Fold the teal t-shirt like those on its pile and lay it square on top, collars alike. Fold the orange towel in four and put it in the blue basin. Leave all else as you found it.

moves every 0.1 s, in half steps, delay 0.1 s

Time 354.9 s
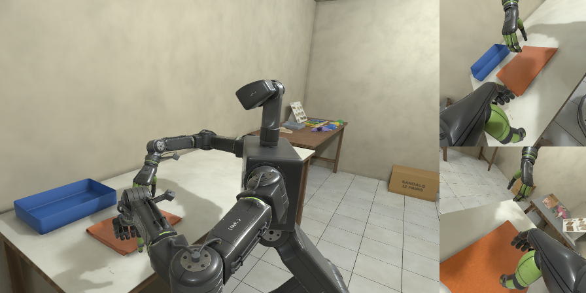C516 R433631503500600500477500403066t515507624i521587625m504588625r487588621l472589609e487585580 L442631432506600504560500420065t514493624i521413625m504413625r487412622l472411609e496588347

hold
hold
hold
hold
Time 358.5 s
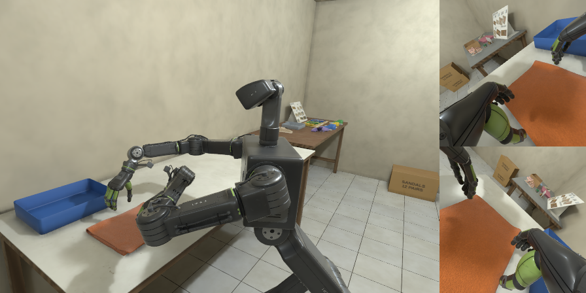C516 R402643511500600499454499411069t515505624i521589625m504589625r488589621l473587610e477590569 L442643480484597517578502563069t515495624i521411625m504411625r487410622l473412610e463601412

R498532498500504502500 L502532516498476502500e499494544
R498524498 L503526512500482502500e502498534
R498516496 L503516508500488502500e502498522
L502508502
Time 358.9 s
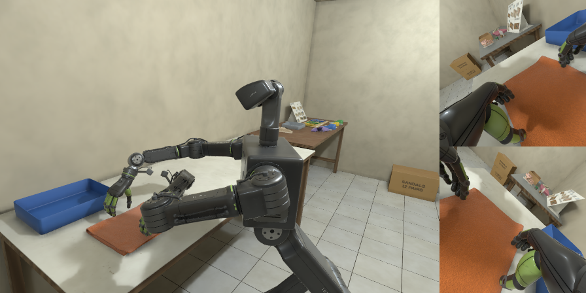C516 R401650511499600499452498413069t515505624i521589625m504589625r488589621l473587610e477593568 L442650484479597512565504576069t515495624i521411625m504411625r487410622l473412610e462600422

hold
R502496498
hold
hold
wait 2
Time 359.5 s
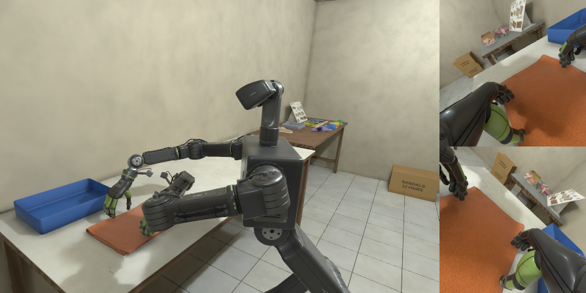C516 R401651510499600499452498413069t515505624i521589625m504589625r488589621l473587610e477594567 L442651484478597512563505577069t515495624i521411625m504411625r487410622l473412610e462600423

R502496496
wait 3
R502506496500502500500 L502508496500498500500
R502516496500504500500 L500516496500496500500
R502520496500506500500 L500518498500496500500
R500516496 L500516500500496500500
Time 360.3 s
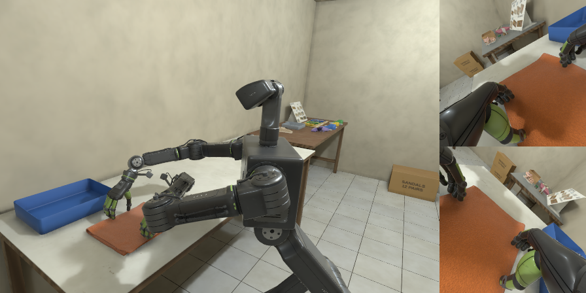C516 R401653510499600499450498413069t515505624i521589625m504589625r488589621l473587610e477595567 L442653484479597511562505578069t515495624i521411625m504411625r487410622l473412610e463601423

R502510496500502500500
hold
L500506498m501500500
Rt502501500i500501500 L500506498500498500500r501501500
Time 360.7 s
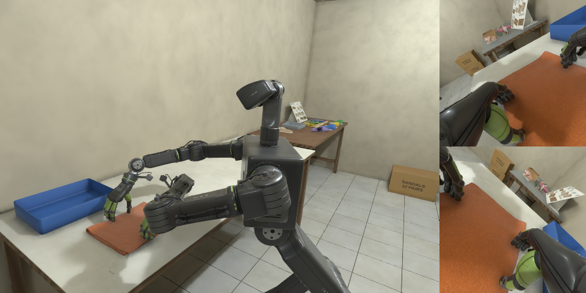C516 R401655510499600498448498414070t514504624i521588625m504589625r488589621l473587610e477596567 L441655484478597511561505579069t515495624i521411625m504411625r487410622l473412610e463602424

hold
Rr500496500l500501500 Lt500498500i500501500r500505500l499500500
Rt501508500i500496500m500498500r500494500l500498499 L500506498500500500500t501493500i500503500m500502500r500507500l499503500
Rt501515500i500492500m500496500 Lt501489500i500506500m500503500l500502499
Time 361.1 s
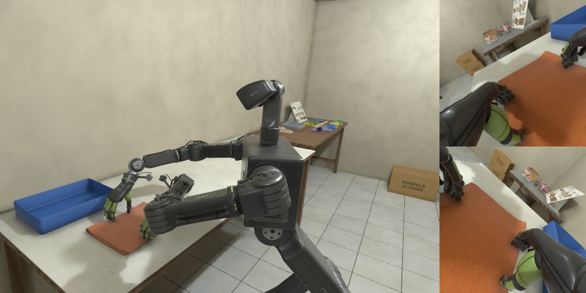C516 R401655510499600499448498414070t514504624i521589625m504589625r488588621l473587610e477596567 L441655484478597511561504579069t515495624i521412625m504411625r488412622l473414610e463602424

Rt502521499i500489500m500494500r500496500 Lt501487500i500506500m500504500l500501499
Rt501519499i500489500m500493500r500496500l499497500 Lt500486500i500506500m500505500r500504500l500501498
Ri500491499m500493499r500493500l499494500 Lt500487499i500506500m500506500r500505500l499502499
Rt500505499i500493499m500494500r499493500l500493500 Lt500489499i500506500m500506500r500506500l500504500
